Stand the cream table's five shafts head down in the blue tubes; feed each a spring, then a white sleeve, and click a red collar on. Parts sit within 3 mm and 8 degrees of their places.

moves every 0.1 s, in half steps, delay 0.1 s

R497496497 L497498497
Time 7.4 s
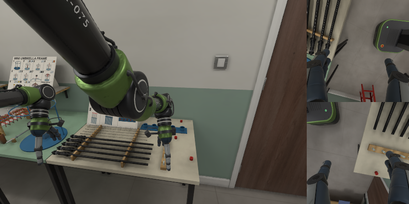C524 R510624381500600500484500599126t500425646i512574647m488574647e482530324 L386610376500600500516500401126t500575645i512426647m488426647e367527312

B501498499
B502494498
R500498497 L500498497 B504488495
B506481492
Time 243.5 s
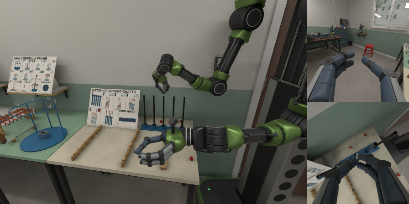C524 R513586485522591536582502443000t500493645i512509647m488504645e592573469 L490582336413508451451503587016t500517646i512484647m488484646e632577366

R499506501503500500500
R501508499497500500500
R501506499490500501500
R504506504479500504500
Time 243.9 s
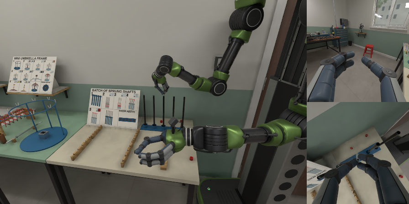C524 R513587485522590536582503443000t500493645i512509647m488504645e593573469 L490582336413508451451503587016t500517646i512484647m488484646e632577366

R504502510470500507500
R504500516463500508500
R505500517460500508500
R505502517463500508500
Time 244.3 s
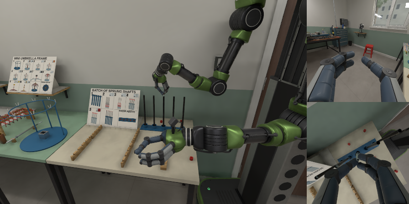C524 R513588486519596521582496444000t500493645i512509647m488504645e594573472 L490582336413508451451503587016t500517646i512484647m488484646e632577366

R505506511470500507500
R504510507480500505500
R504512504489500503500
R503514503
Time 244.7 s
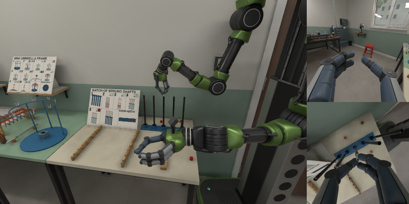C524 R513589488516599505583490445000t500493645i512509647m488504645e595574474 L490582336413508451451503587016t500517646i512484647m488484646e632577366

R501514501497500500500
R501512501
R501510501
R501508501
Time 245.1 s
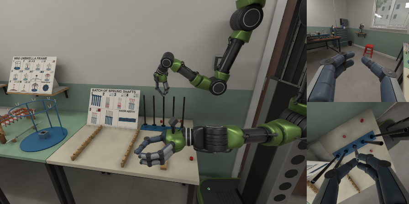C524 R513591488516599503583489445000t500493645i512509647m488504645e596574474 L490582336413508451451503587016t500517646i512484647m488484646e632577366

hold
R503502500499500501500
hold
hold
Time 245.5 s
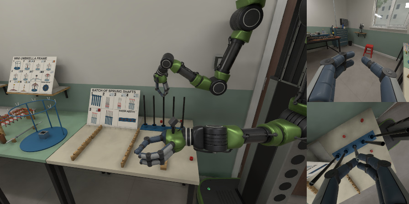C524 R513592488516599503583489445000t500493645i512509647m488504645e597574474 L490582336413508451451503587016t500517646i512484647m488484646e632577366

R503498500500500500500
Rt500504499i500494498
R501492499t500501500i500498499
R501486496t500499500i500501500m500501500
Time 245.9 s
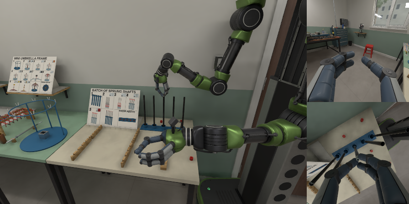C524 R513592488515599503583489445000t500492646i512509647m488504645e596574474 L490582336413508451451503587016t500517646i512484647m488484646e632577366

R500480475t500498500i500502500m500503500
R499478450t500497499i500503499m500504500
R497490414t500496499i500504499m500505500
R497508385t500490500i500508500m500510501
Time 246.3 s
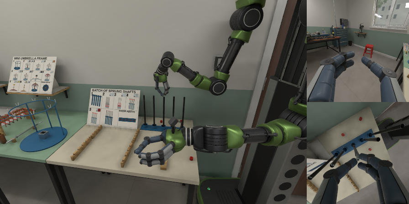C524 R513589481515599503583489445003t500489645i512512646m488507645e595574473 L490582336413508451451503587016t500517646i512484647m488484646e632577366

R499528370i500506500m500510501
R499544370500500503500m500508501
R499562376499502504500t500498500
R500576383498502507500
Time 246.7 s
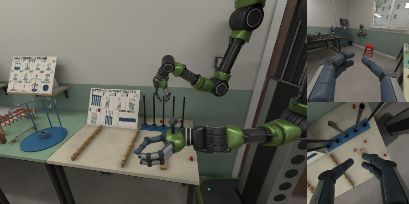C524 R512596460515599503583490445019t500481646i512518647m488517646e595574467 L490582335413508451451503587016t500517646i512484647m488484646e632577366

R502590390497502508500
R503596394497500508500
R503602397497500508500
R503604397496500510500
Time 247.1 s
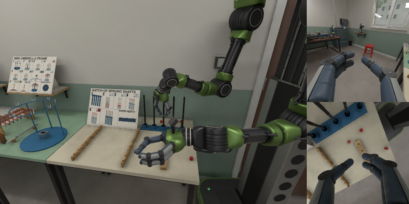C524 R512611442511599503583493444020t500481645i512518647m488517646e598574464 L490582336413508451451503587016t500517646i512484647m488484646e632577366

R503604397497502511500
R503602397497502511500
R503602400498502510500
R503600405497502508500
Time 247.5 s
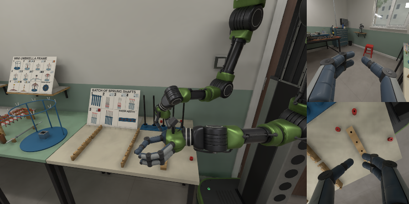C524 R512629425505600502582497443020t500481645i512518647m488517646e597573459 L490582335413508451451503587016t500517646i512484647m488484646e632577366

R503596417497500508500
R502588431496500507500
R504580446497500506500
R503570463
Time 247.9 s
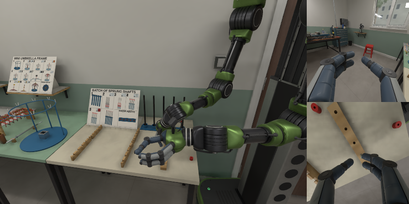C524 R512644413502600501582499443020t500481645i512518647m488517646e593571453 L490582335413508451451503587016t500517646i512484647m488484646e632577366

R503554477499500504500
R503538489
hold
R501508501
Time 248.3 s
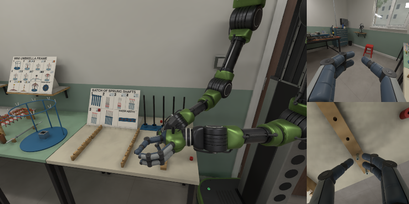C524 R512652409500600500582500443020t500481645i512518647m488517646e591569450 L490582335413508451451503587016t500517646i512484647m488484646e632577366

hold
hold
hold
hold
hold
